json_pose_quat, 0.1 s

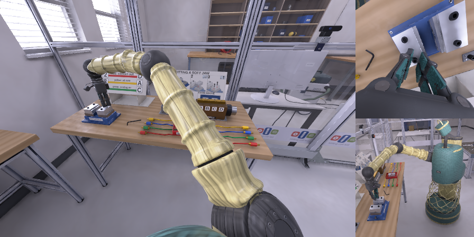R 988 -184 112, 0 0 -100, 100 -4 0, 18. Base. Head -42 34. Camera 116 -60 479, 62 -55 -56, -67 -74 0
{"arm": {"position": [0.988, -0.184, 0.112], "rotation": [0.001, -0.721, -0.693, -0.002], "gripper": 0.018}, "base": [0.000, 0.000, 0.000], "head": [-0.734, 0.593]}

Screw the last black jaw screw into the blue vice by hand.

{"arm": {"position": [0.988, -0.183, 0.113], "rotation": [0.002, -0.543, -0.840, -0.002]}}
